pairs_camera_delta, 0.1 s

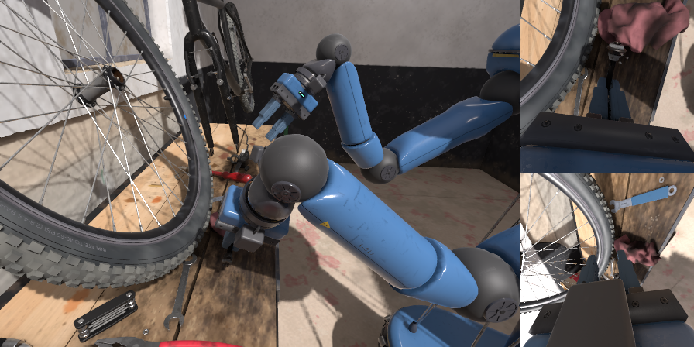R 10 -100 653, -67 73 11, 69 56 46, 33. L -46 112 489, -37 53 76, 92 34 21, 7. Camera 373, 3 -91 -41

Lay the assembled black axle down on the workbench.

R: position x=+0 y=+0 z=+0 | L: position x=-1 y=+8 z=-14 rotation rx=-9.0 ry=+1.2 rz=-0.2 grip=-7
